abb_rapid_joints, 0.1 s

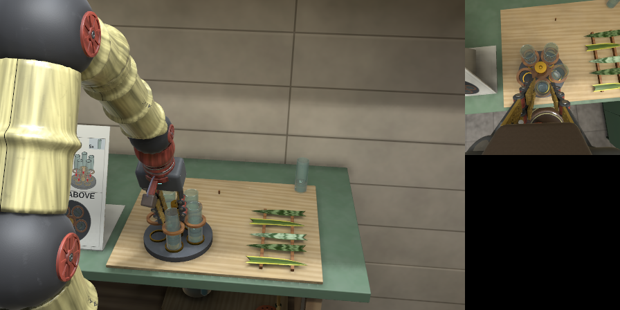R joints 26 -13 35 114 1 21 0, 477 -214 990, 34 -16 -93, -44 -90 0, 33. Torso joints 179. Camera -454 -66 1665, 83 -26 -49, -29 -96 1
MoveAbsJ [25.8,-13.0,35.3,114.1,0.6,21.1,-0.5], vmax, fine, tool0;
g_MoveTo 32.9;
Set_torso [179.2];

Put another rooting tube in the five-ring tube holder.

MoveAbsJ [25.8,-12.8,35.5,114.0,0.7,20.9,-0.5], vmax, fine, tool0;
g_MoveTo 0.0;
